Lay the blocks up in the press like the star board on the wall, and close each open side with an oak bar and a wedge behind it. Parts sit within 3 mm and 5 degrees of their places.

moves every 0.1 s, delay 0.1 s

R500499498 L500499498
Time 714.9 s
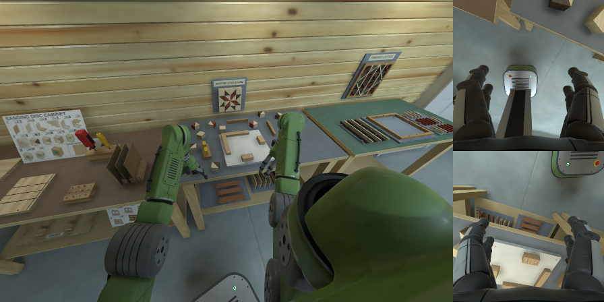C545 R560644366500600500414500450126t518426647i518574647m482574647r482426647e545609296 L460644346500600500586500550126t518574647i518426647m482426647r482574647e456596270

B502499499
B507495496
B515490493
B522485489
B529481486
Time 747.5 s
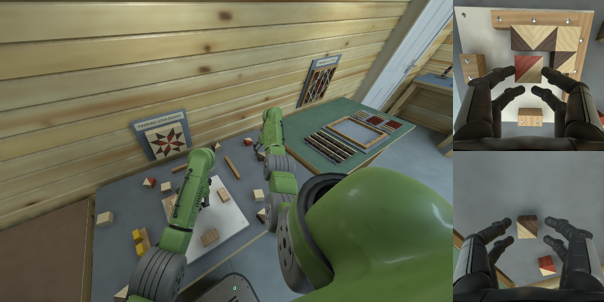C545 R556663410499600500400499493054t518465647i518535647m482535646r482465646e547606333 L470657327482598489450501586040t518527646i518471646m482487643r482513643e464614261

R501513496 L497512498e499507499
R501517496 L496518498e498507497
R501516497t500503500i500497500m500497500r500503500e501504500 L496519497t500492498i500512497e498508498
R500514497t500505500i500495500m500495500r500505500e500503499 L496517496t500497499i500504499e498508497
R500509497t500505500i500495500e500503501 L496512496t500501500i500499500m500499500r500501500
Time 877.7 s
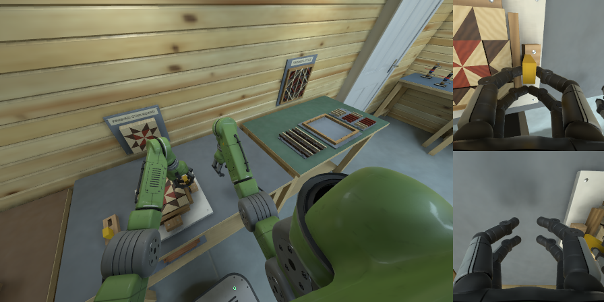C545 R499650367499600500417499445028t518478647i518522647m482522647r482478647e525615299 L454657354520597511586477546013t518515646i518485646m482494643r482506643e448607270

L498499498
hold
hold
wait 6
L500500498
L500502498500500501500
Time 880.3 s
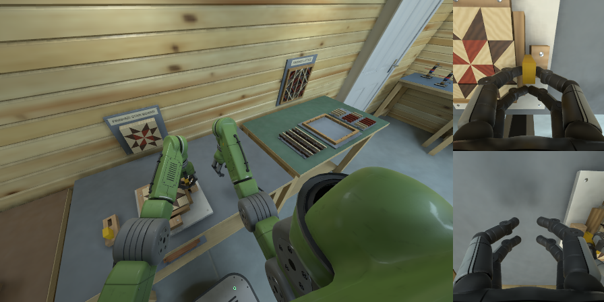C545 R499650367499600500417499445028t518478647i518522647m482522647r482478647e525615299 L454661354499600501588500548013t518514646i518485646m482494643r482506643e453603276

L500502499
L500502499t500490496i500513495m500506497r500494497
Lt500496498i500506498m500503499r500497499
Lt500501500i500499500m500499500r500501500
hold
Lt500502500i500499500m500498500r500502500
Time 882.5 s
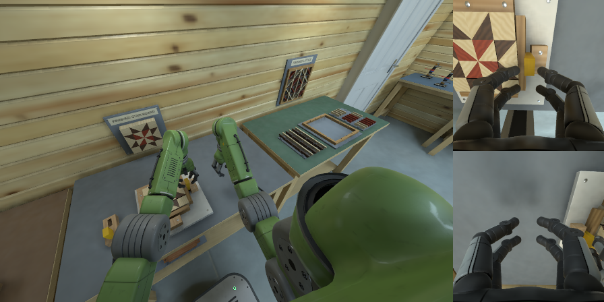C545 R499650367499600500417499445028t518478647i518522647m482522647r482478647e525615299 L453655354498600500587502549028t518522646i518478646m482478647r482522646e454599277

L482501501500499499500e491504504
Re499499501 L489502500e494504503
L495504499
L499507498
L500507498
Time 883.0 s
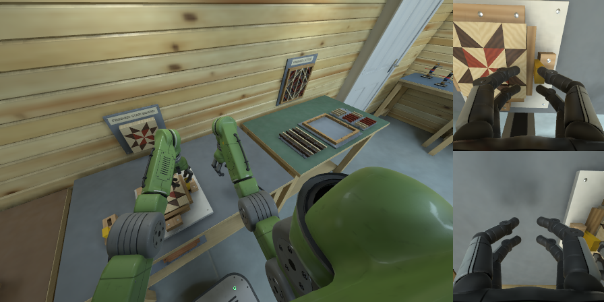C545 R499649367499600500417499445028t518478647i518522647m482522647r482478647e525614299 L447655355499600500587501550028t518522646i518478646m482478647r482522646e451600278

L500505498
L500503499
hold
L500497499
L499493497
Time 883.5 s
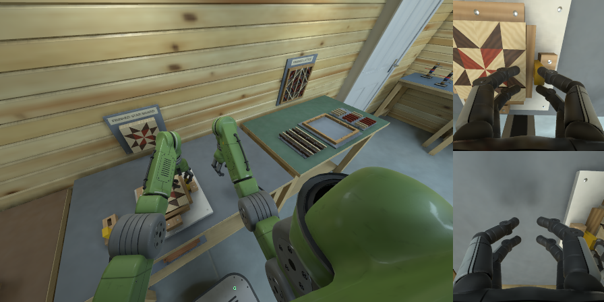C545 R499649367499600500417499445028t518478647i518522647m482522647r482478647e525614299 L447657355499600500587501550028t518522646i518478646m482478647r482522646e451601278

L494487492
R501499498 L488481485500499499500
R504499499 L481476476500498499500
R509499501e503495501 L475475469500498500500e494498489
R515499503 L471484465499498500500
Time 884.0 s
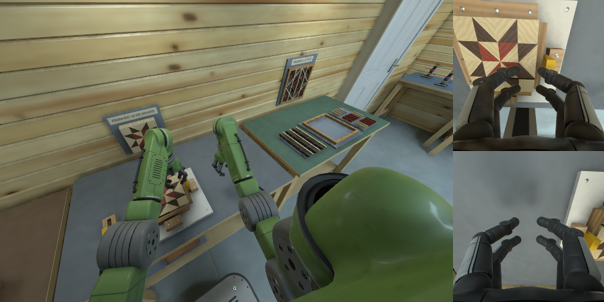C545 R500649367499600500417499445028t518478647i518522647m482522647r482478647e525614299 L441649348500600501586500551028t518522646i518478646m482478647r482522646e448600273

R520499505 L468494463500497500500
R522500505500500499500 L467500461499497500500
R522499505 L468500461499497500500
R518499504e506495501 L469500463499497500500e495503485
R513499503e503497501 L472500466e493503478
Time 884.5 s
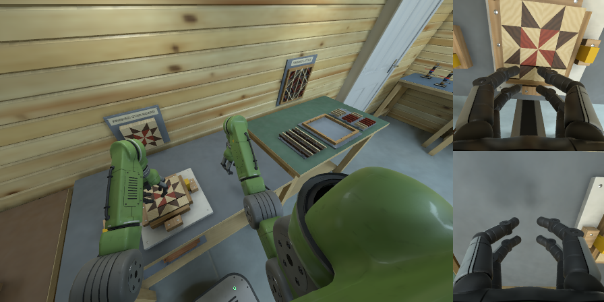C545 R511650370500600499417500445028t518478647i518522647m482522647r482478647e529613300 L425647330500600501583499556028t518522646i518478646m482478647r482522646e443604258

R508499502e502500502 L477500473499498501500e495505483
R505499500e501501502 L483501479e496507489
Re500499500 L489500487499499500500e497505495
L494499493e498502498
hold
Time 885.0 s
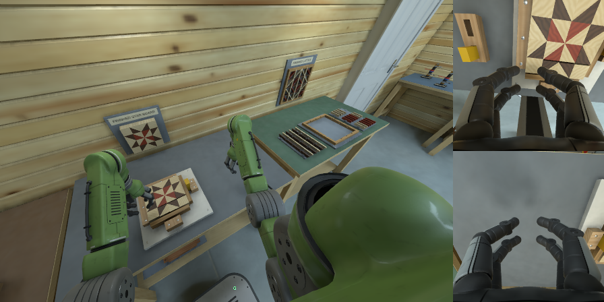C545 R514650371500600499417500445028t518478647i518522647m482522647r482478647e530612300 L416647319500600500582500558028t518522646i518478646m482478647r482522646e441607249

L500500498
R500499499
hold
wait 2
B500504500
B499514500
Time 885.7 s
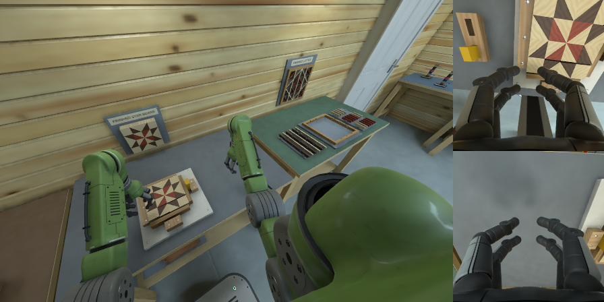C545 R514650371500600500417500445028t518478647i518522647m482522647r482478647e530612300 L416647319500600500582500558028t518522646i518478646m482478647r482522646e440607249

B499529499
B498544499
R494496495501500499500 B498553499
B498556499
B498554499
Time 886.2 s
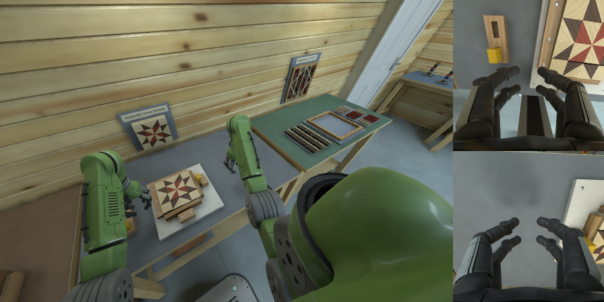C545 R513650371500600500417500445028t518478647i518522647m482522647r482478647e532612301 L414647318500600500582500558028t518522646i518478646m482478647r482522646e442607250

B498547499
B499534499
L506498502500500501500 B499518499
hold
hold
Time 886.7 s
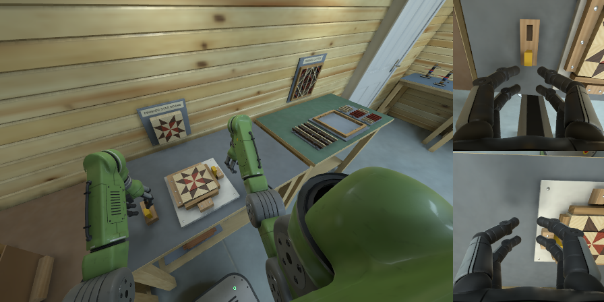C544 R515649372501600500417501445028t518478647i518522647m482522647r482478647e533612302 L417647319500600500582500558028t518522646i518478646m482478647r482522646e443607251

hold
hold
hold
hold
hold
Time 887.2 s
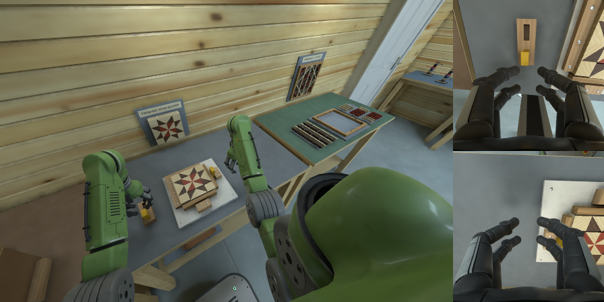C545 R514650371500600500417500445028t518478647i518522647m482522647r482478647e530612300 L415647318500600500582501558028t518522646i518478646m482478647r482522646e440607249

hold
hold
hold
hold
hold
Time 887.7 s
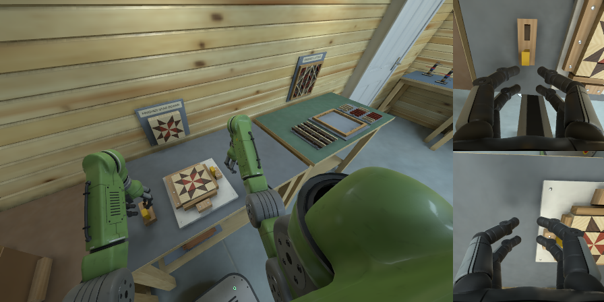C545 R514650371500600500417500445028t518478647i518522647m482522647r482478647e530612300 L416647319499600500582501558028t518522646i518478646m482478647r482522646e440607249

hold
hold
L499512498
L497524497
L496530496
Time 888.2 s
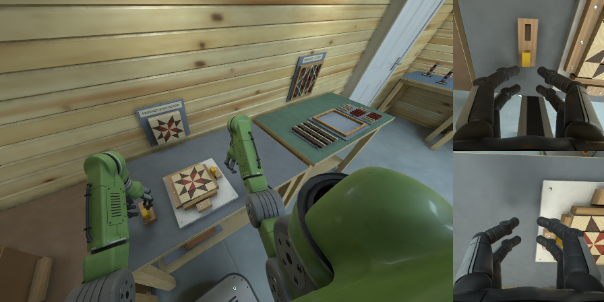C545 R514650371500600500417500445028t518478647i518522647m482522647r482478647e530612300 L415650318500600500582501558028t518522646i518478646m482478647r482522646e440608249

L497528496501501499500
L498524497
L499519498
L500516498
L501515498t500498500i500502500m500503500r500498500
